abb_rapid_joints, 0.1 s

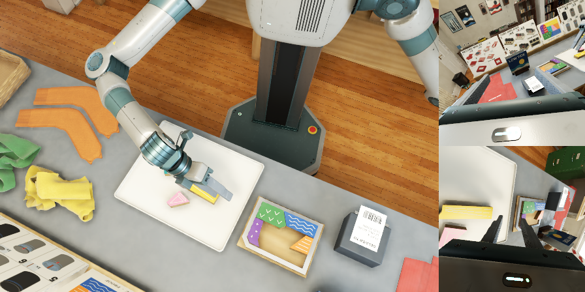R joints 57 41 -63 102 -92 67 -119, 603 -88 108, 4 61 -79, 17 78 61, 51. L joints -1 37 59 134 86 -89 157, 453 484 342, 88 -35 -33, -42 -89 -19, 128. Torso joints 795. Base. Camera 905 39 1115, -40 -16 -90, -27 96 -4
T_ROB_R: MoveAbsJ [57.3,40.9,-63.1,102.2,-92.3,66.9,-118.7], vmax, fine, tool0;
T_ROB_R: g_MoveTo 50.9;
T_ROB_L: MoveAbsJ [-1.2,37.4,58.9,134.4,86.1,-89.0,157.0], vmax, fine, tool0;
T_ROB_L: g_MoveTo 128.0;
Set_torso [794.8];
Set_base [0.0,0.0,0.0];

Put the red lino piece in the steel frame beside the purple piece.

T_ROB_R: MoveAbsJ [45.0,52.4,-54.7,107.0,-81.4,54.6,-131.9], vmax, fine, tool0;
T_ROB_L: MoveAbsJ [-1.2,37.4,58.8,134.5,86.0,-89.0,157.1], vmax, fine, tool0;
